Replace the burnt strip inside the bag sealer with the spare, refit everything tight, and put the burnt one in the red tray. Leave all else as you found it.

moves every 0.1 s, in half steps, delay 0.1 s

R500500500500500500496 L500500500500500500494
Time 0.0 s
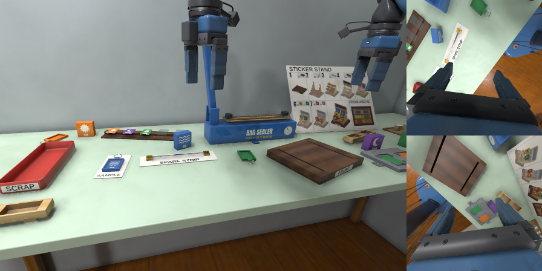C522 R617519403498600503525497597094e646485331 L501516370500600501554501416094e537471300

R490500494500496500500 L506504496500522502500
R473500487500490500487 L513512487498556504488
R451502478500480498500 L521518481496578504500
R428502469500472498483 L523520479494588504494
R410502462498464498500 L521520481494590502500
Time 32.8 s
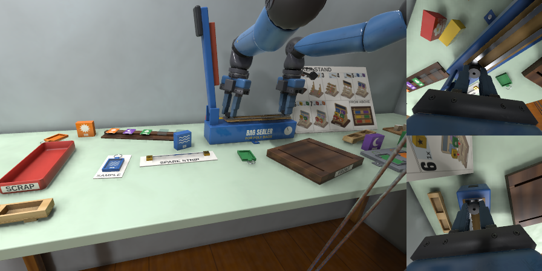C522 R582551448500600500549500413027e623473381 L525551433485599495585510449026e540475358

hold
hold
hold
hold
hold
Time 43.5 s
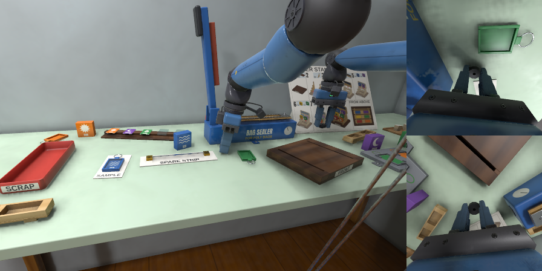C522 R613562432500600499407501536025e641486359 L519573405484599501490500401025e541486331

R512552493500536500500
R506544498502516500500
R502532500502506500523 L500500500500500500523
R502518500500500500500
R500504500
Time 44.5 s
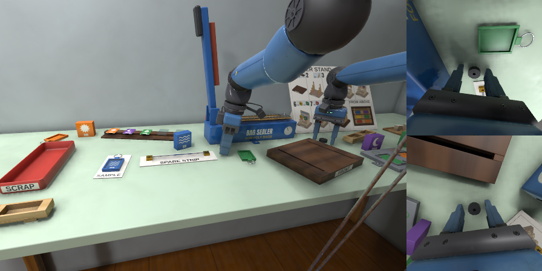C522 R616574431500600500419501558048e641485361 L519573405484599501490500400048e541486331

R500480500 L498478500
R496462498500502502500 L500456498502498496500
R480446495498508504503 L506434492505486478500
R459438490498514508507 L509420486508474458497
R433432485497522512500 L511412483507466440500
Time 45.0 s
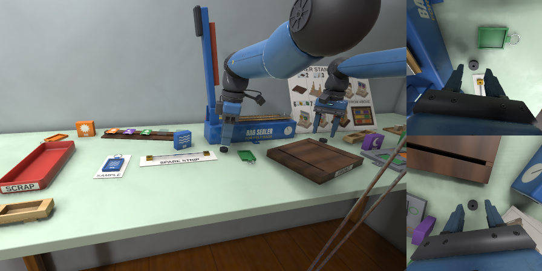C522 R611563430497600499422498563055e641486358 L520560404500600505501505400048e541487325

R411434482493530518505 L513416481505464432500
R397440489491534520500 L509432486501472444500
R392446497489536521505 L506454490498480460500
R389458513487536521500 L504476498497490478500
R387472527485534521505 L502492500
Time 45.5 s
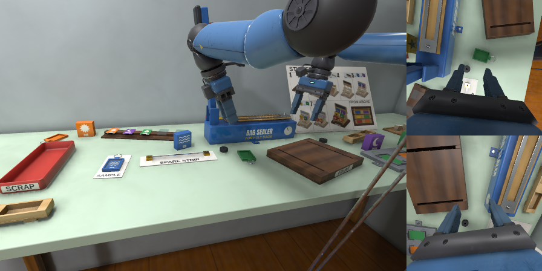C522 R587548428480598495444493582065e638485359 L522544400540591511525501403045e538487324

R388486539485534521500 L500500500500500500500
R392494545485532519503
R408498542487528517500
R426500536489522513500
R453506524492514508500
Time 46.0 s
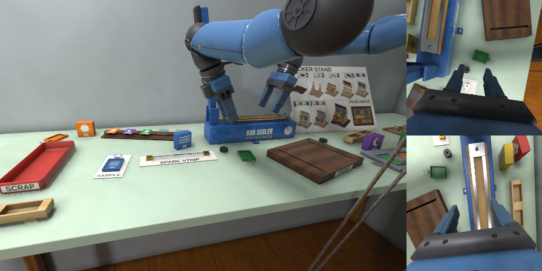C522 R559545438463592490471498596073e624476376 L522544401541591511525500403045e537487324

R477510513496506506500
R492510504
hold
R500500502502502500500
hold
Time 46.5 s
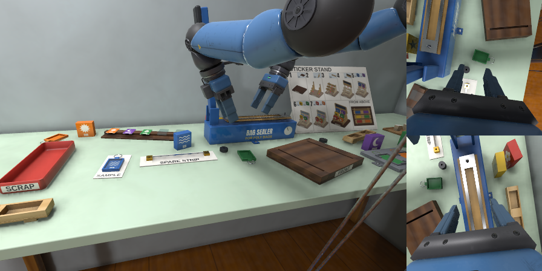C522 R553547441459591489475500597073e620471383 L522544401541591511525500403045e537487324

R500500500500500500500
hold
hold
hold
R502510498500500500496
R502520498500498500493
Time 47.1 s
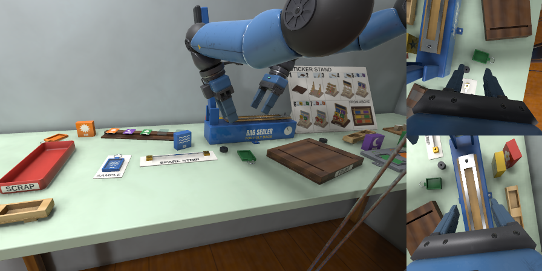C522 R553547441459591490476500597073e620471383 L522544401541591511525500403045e537487324

R500524500
R500526500
R500524500
R500516500
R500508500
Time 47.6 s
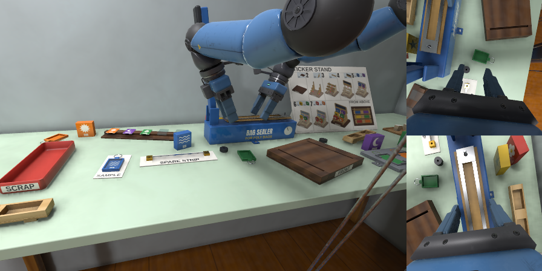C522 R553554441459591489475500597066e618468386 L522544401541591511525500403045e537487324

hold
hold
R500500500500500500478
hold
hold
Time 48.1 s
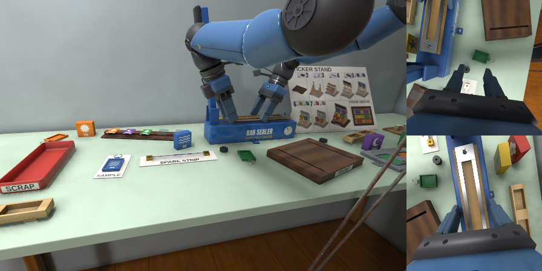C522 R553555441459591489475500597062e617468386 L522544401541591511525500403045e537487324

hold
hold
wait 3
R500488500
R502476498
R504466492
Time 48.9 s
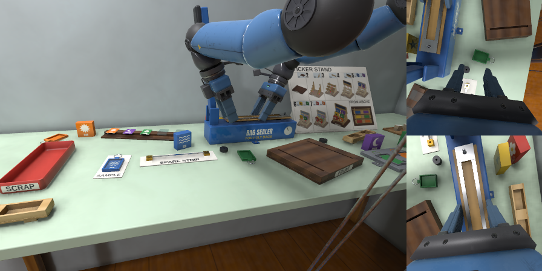C522 R553554441459591489475500597053e618468386 L522544401541591511525500403045e537487324

R509460482
R518470465
R526486449 L502498498
R533496434
R537498428
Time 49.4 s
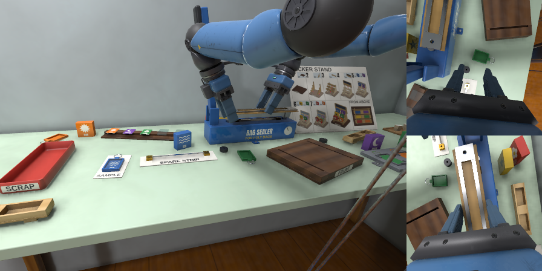C522 R558546432459591490475500597053e627480370 L522544401541591511525500403045e537487324

R540500424
R540500422 L502500502
R540500422 L517500513
R540500422 L533502528502498504500
R540500422 L550502546504496506500
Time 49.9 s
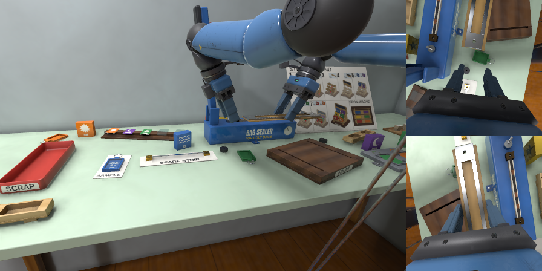C522 R568546413459591490475500597053e638486354 L524544402541591511525500403045e537487325

R542500422 L565502557504498506500
R540500424 L573504563504498504500
R537500428 L575504564
R531500440 L575502564502498502500
R524500453 L575502566
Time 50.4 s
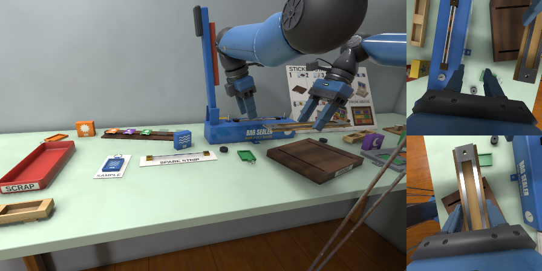C522 R579546392459591490475500597053e652488335 L541545417537592514527504404045e539486331

R516500467 L575502564500500500500
R511500479 L575502564500502498500
R506500490 L575502564498502496500
R502498498 L575502562498502494500
L571502557498502494500
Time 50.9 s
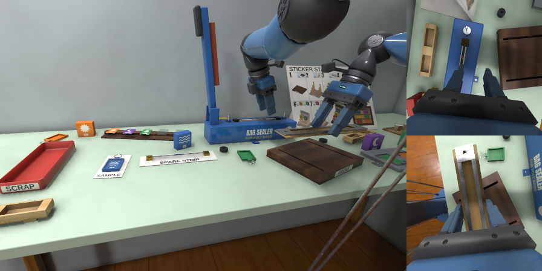C522 R583546384459591490475500597053e657487328 L562546435537592513526503404045e543481348

L562502549498502494500
L544506534498500496500
L523512519498500498500
L508510508
hold
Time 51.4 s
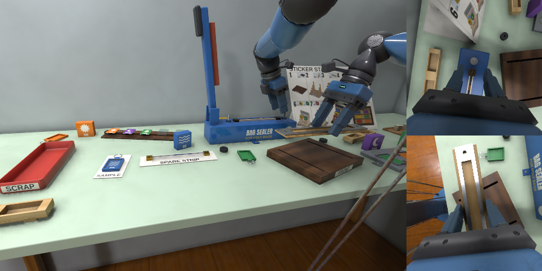C522 R584546384459591489475500597053e657487328 L577549446541591510525500403045e548471364

hold
hold
L500500500
hold
hold
hold
